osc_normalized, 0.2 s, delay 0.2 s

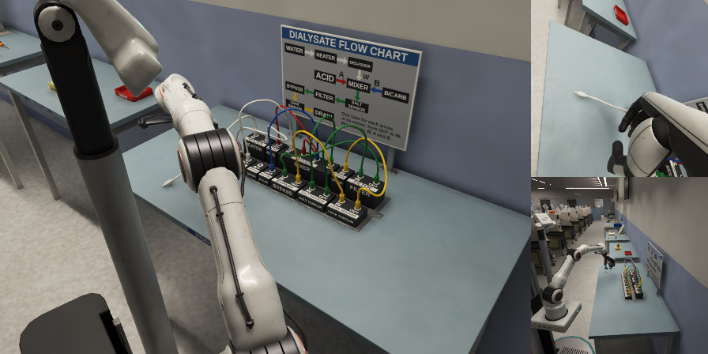R 301 711 110, 6 -27 -96, 51 83 -20, 9, tips 24 45 154, 25 89 156, 9 62 105, -14 57 94, -30 56 85. Base. Camera -130 -328 836, 44 69 -57, 83 -56 -5

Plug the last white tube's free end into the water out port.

[-0.133, 0.265, -0.099, 0.147, 0.082, 0.147, 0.87, 0.000, 0.000, 0.000, 0.000, 0.000, 0.000, 0.000, 0.000, 0.000, 0.000, 0.000, 0.000, 0.000, 0.000, 0.000, 0.000, 0.000, 0.000]
